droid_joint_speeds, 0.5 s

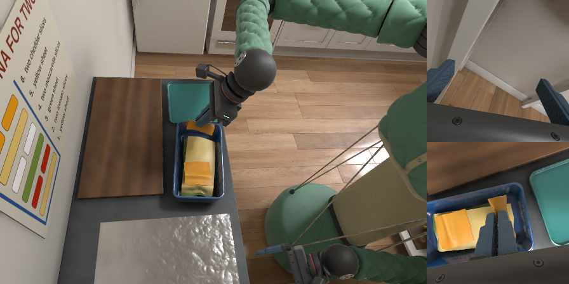R joints 71 41 -71 120 -127 98 77, 741 -115 1005, 45 -5 -89, -11 -99 0, 4. L joints -24 8 -5 132 -6 -44 -145, 559 242 736, 90 0 -44, 17 -93 33, 110. Torso joints 671. Camera 847 303 1559, -19 -52 -83, -98 13 15

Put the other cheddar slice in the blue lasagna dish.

[-0.12, -0.04, -0.08, -0.05, -0.13, -0.15, 0.06, 0.95, 0.00, 0.00, 0.00, 0.00, 0.00, 0.00, 0.00, 0.00, 0.000]
